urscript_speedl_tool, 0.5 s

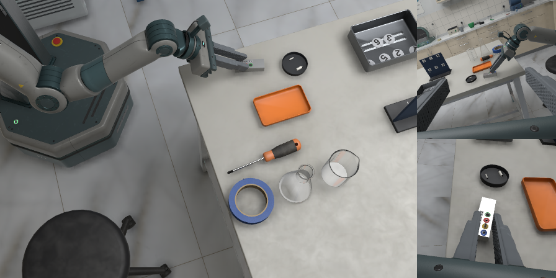R 81 1074 622, 78 62 11, 14 0 -99, 20. L -63 841 1078, 27 19 -94, -95 19 -24, 128. Camera 1113, -1 94 35, 100 1 0

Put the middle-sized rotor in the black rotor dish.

speedl(in_tool([0.000, 0.000, 0.000, 0.00, 0.00, 0.00]), a=5) # right
rq_move(239) # right
speedl(in_tool([0.000, 0.000, 0.000, 0.00, 0.00, 0.00]), a=5) # left
rq_move(0) # left
